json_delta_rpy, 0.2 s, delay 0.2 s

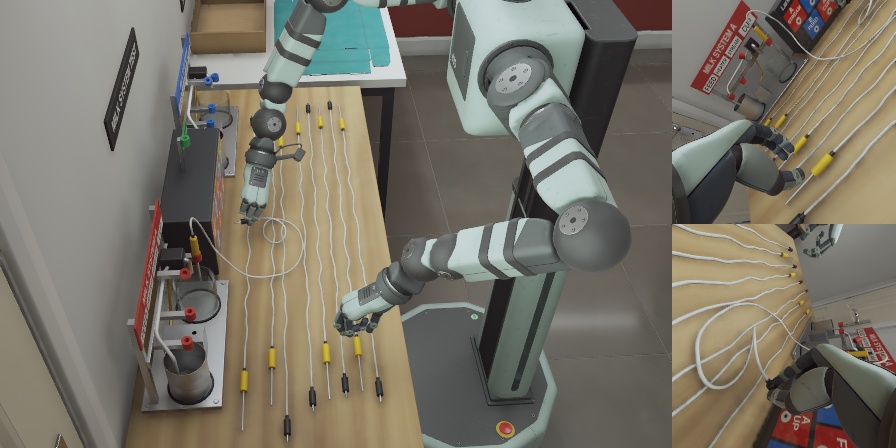R 534 24 49, 34 0 -94, 1 100 0, 0, tips 11 29 104, 14 46 106, 6 37 56, -9 32 49. L 336 348 74, -1 1 -100, -100 1 1, 21, tips 13 -22 104, 20 -57 105, 5 -56 105, -9 -33 55. Base. Camera 437 1113 1039, -6 -73 -68, -100 7 1

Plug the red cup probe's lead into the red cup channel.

{"right": {"position": {"x": 6.0, "y": 0.5, "z": -1.1}, "rotation": {"roll": -0.1, "pitch": 0.1, "yaw": -1.9}}}
